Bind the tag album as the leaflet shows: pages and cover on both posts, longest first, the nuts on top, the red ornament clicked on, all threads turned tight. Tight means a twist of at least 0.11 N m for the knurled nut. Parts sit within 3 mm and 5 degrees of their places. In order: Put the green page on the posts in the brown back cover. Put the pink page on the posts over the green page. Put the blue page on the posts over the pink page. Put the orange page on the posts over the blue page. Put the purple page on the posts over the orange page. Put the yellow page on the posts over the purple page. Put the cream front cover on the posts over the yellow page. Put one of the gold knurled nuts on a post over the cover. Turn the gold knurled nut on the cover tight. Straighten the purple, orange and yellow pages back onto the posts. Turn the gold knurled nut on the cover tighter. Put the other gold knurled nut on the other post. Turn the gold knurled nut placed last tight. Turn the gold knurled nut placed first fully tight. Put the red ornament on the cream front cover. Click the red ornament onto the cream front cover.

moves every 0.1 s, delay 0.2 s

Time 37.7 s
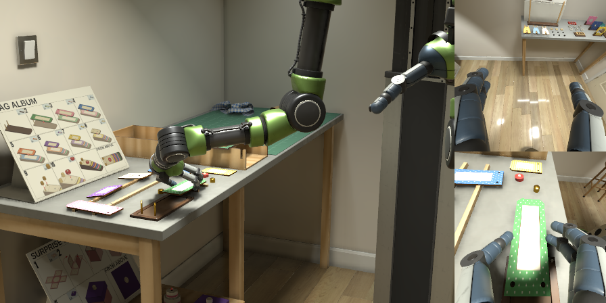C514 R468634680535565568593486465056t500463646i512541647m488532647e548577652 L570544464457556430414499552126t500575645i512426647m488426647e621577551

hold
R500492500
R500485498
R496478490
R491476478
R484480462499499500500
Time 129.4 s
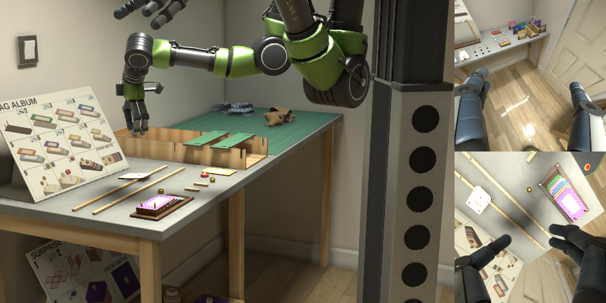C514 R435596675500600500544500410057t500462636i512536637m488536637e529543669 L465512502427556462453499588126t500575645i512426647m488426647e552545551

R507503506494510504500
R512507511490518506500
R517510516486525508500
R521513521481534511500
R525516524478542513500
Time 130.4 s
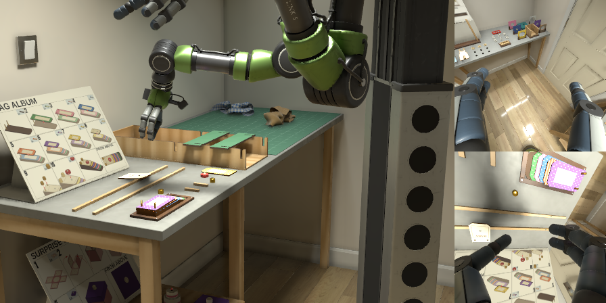C514 R445603685471593476485471406057t500462636i512536637m488536637e544546672 L465512502427556462453499588126t500575645i512426647m488426647e552545551

R527519524480555508500
R527519523481555507500
R527519523482556505500
R527518522483556504500
R526518522483556502500
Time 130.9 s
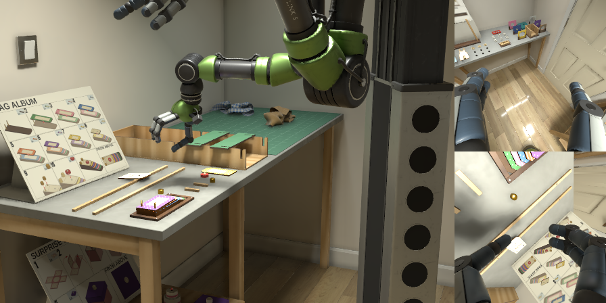C514 R455610695443580484434443450057t500462636i512536637m488536637e557546669 L465512502427556462453499588126t500575645i512426647m488426647e552545551

R525518522483556501500
R525519522483556499500
R524519522483556498500
R524518522483556497500
R523518522482555495500
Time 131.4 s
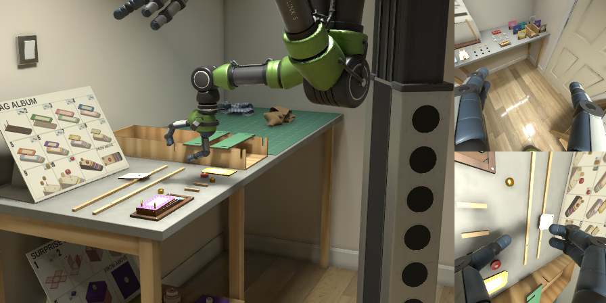C514 R464618704439578513425437523057t500462636i512536637m488536637e562545666 L465512502427556462453499588126t500575645i512426647m488426647e552545551

R523518522482555494500
R523518523481555492500
R523518523481555491500
R522519524480554490500
R522519524480552489500
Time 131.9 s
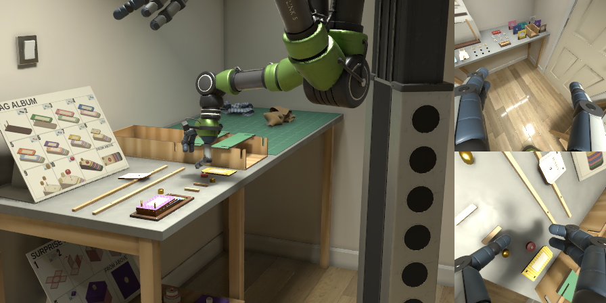C514 R474626713463587532464454581057t500462636i512536637m488536637e559545666 L465512502427557462453499588126t500575645i512426647m488426647e552545551

R520518522481547490500
R517516519483541491500
R513514515486532493500
R510511511489523494500
R507508507493515496500
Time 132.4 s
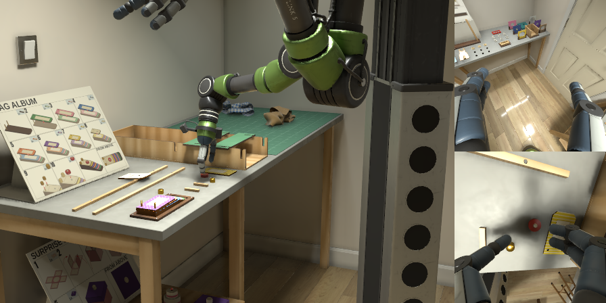C514 R482633722496598522523480595057t500462636i512536637m488536637e549546672 L465512502427556462453499588126t500575645i512426647m488426647e552545551

R505506504496509498500
R503504502498505499500
hold
hold
hold
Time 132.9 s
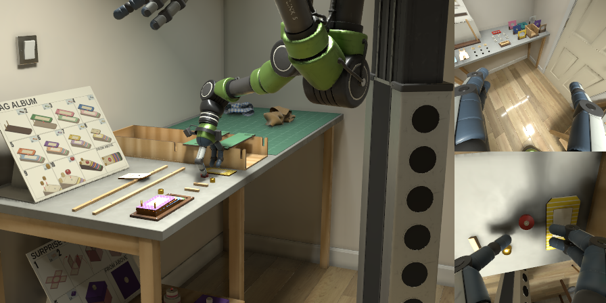C514 R485637725505599511544488589057t500462636i512536637m488536637e545546677 L465512502427556462453499588126t500575645i512426647m488426647e552545551

hold
hold
R501499500
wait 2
Rt500505505i500494504m500495504
Rt500507506i500503503m500502503
Rt500507506i500502503m500502503
Rt500513502i500510502m500510502
Rt500522494i500509502m500509502
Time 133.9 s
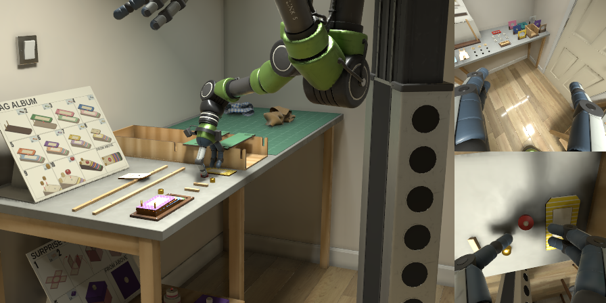C514 R485637725505599511544488589052t500465639i512534640m488535639e545546677 L465512502427556462453499588126t500575645i512426647m488426647e552545551

Rt500523492i500509502m500508502
Rt500521492i500507502m500507502
Rt500517493i500506502m500506502
Rt500516494i500506502m500506502
Rt500515494i500506502m500506502
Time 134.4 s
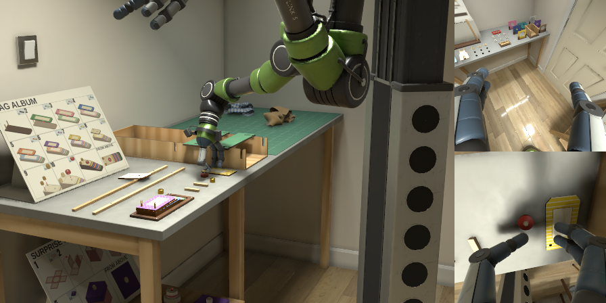C514 R485637725505599511544488589038t500491635i512546643m488546642e545546677 L465512502427556462453499588126t500575645i512426647m488426647e552545551

Rt500514493i500506501m500506501
Rt500514492i500506501m500506501
Rt500514491i500506501m500506501
Rt500513490i500506501m500506501
R501500501t500509493i500506501m500506501
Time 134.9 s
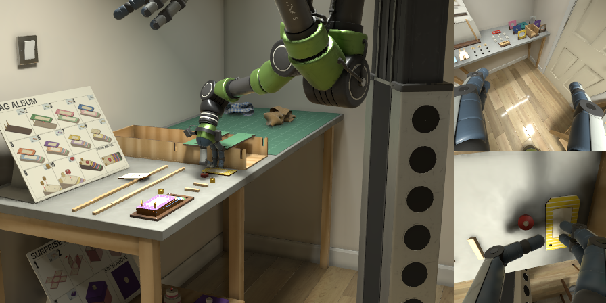C514 R485637725505599511544488589025t500514625i512555645m488555645e545546677 L465512502427556462453499588126t500575645i512426647m488426647e552545551

R503504505i500506500m500506500
R505508509i500507500m500507500
R506511510i500507499m500507499
R505512508500499500500i500507499m500506499
R504512506i500507499m500506499
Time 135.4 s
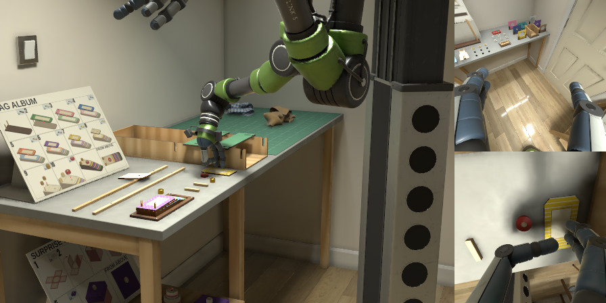C514 R486638726505599511544488589021t500527616i512565646m488565646e544545678 L465512502427556462453499588126t500575645i512426647m488426647e552545551

R502510504i500506499m500506499
Ri500506499
R502505500i500505499m500503500
Ri500504500m500501502
Ri500503500m500499502
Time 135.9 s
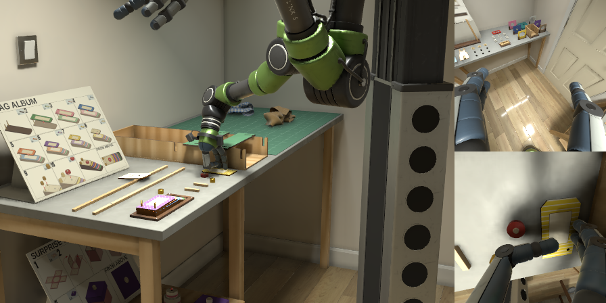C514 R487642729505599512544487589031t500527616i512576644m488574644e542545680 L465512502427556462453499588126t500575645i512426647m488426647e552545551

Ri500503500
R502503500i500505498m500501501
hold
R501503499i500502499m500509496
R500502498m500510494
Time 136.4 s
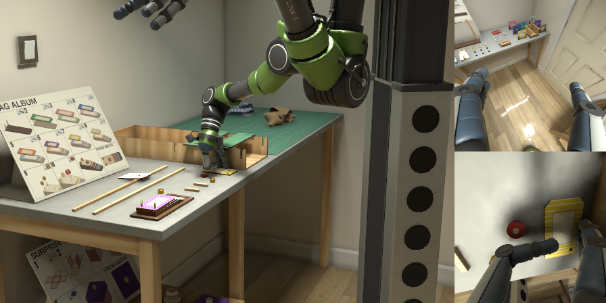C514 R487642728506599513543486589038t500527616i512583643m488580644e542545680 L465512502427557462453499588126t500575645i512426647m488426647e552545551

R499502495m500510493
R498501493i500499500m500507494
R497500490i500499500m500499500
R496500488i500499500m500495503
R494500486i500496501m500494504
